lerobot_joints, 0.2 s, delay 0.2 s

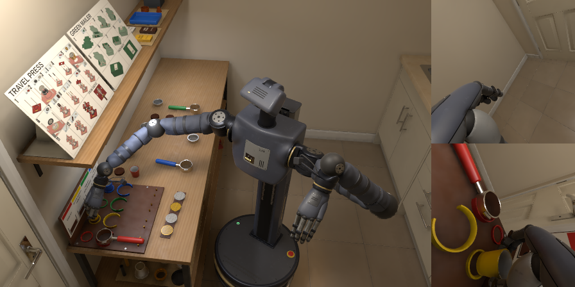R joints 66 63 -83 54 114 -31 -75, 643 -573 76, 30 -36 -88, 77 64 0, 43, tips 15 17 124, 24 75 125, 6 75 125, -10 42 56, -22 41 51. L joints 111 73 -60 113 92 -106 39, 420 350 485, 0 0 -100, -100 0 0, 96, tips 15 12 123, 21 -106 124, 4 -106 125, -13 -107 122, -28 -104 102. Torso joints 694. Base. Camera 1136 538 1440, -60 -45 -66, -59 80 -1
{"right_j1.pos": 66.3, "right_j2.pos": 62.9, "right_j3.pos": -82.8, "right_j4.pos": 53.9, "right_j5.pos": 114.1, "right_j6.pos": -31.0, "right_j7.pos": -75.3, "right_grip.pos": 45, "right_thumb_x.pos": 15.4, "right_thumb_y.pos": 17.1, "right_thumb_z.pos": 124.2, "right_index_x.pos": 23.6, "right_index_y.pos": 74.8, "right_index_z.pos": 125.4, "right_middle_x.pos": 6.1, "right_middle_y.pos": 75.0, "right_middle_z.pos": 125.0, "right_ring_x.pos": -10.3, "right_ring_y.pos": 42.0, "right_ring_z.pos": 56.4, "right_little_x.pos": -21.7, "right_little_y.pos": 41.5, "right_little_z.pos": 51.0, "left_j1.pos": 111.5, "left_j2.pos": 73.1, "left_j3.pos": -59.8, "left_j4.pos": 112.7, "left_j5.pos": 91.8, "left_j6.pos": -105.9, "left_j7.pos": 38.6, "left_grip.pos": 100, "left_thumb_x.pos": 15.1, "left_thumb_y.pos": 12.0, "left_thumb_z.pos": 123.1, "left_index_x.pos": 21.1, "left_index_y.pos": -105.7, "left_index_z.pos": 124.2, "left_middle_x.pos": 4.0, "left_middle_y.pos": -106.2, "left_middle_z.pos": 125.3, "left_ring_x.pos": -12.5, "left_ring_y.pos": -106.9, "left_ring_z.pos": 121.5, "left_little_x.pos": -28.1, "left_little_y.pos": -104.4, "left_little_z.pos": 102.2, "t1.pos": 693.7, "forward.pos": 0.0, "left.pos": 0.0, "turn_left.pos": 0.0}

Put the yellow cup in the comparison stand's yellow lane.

{"right_j1.pos": 63.7, "right_j2.pos": 61.3, "right_j3.pos": -80.9, "right_j4.pos": 51.2, "right_j5.pos": 116.1, "right_j6.pos": -30.3, "right_j7.pos": -78.7, "right_grip.pos": 29, "right_thumb_x.pos": 16.2, "right_thumb_y.pos": 29.5, "right_thumb_z.pos": 122.4, "right_index_x.pos": 22.8, "right_index_y.pos": 67.2, "right_index_z.pos": 124.3, "right_middle_x.pos": 6.1, "right_middle_y.pos": 68.4, "right_middle_z.pos": 123.3, "right_ring_x.pos": -10.5, "right_ring_y.pos": 42.2, "right_ring_z.pos": 56.2, "right_little_x.pos": -21.3, "right_little_y.pos": 41.5, "right_little_z.pos": 50.9, "left_j1.pos": 111.5, "left_j2.pos": 73.2, "left_j3.pos": -59.8, "left_j4.pos": 112.7, "left_j5.pos": 91.8, "left_j6.pos": -105.9, "left_j7.pos": 38.6, "left_grip.pos": 100, "left_thumb_x.pos": 15.1, "left_thumb_y.pos": 12.0, "left_thumb_z.pos": 123.1, "left_index_x.pos": 21.1, "left_index_y.pos": -105.6, "left_index_z.pos": 124.2, "left_middle_x.pos": 4.0, "left_middle_y.pos": -106.2, "left_middle_z.pos": 125.3, "left_ring_x.pos": -12.5, "left_ring_y.pos": -106.9, "left_ring_z.pos": 121.5, "left_little_x.pos": -28.1, "left_little_y.pos": -104.4, "left_little_z.pos": 102.2, "t1.pos": 693.7, "forward.pos": 0.0, "left.pos": 0.0, "turn_left.pos": 0.0}
